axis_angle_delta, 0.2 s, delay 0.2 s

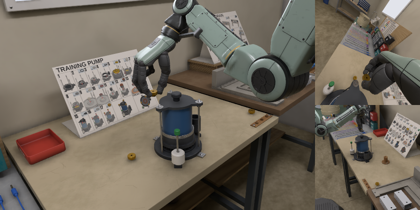R 544 125 238, 1 2 -100, 22 97 2, 18, tips 20 37 148, 30 74 150, 8 74 149, -14 52 67. Base. Camera -97 508 516, 78 -48 -40, -54 -84 -6

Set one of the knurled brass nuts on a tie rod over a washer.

position: -1.6 -0.9 -1.2; rotation: 0.01 0.13 0.99 6.1; gripper: 0.3; thumb: 0.2 2.1 -0.7; index: -0.2 -1.2 -0.4; middle: -0.1 -1.0 -0.5; ring: 0.0 0.0 0.0
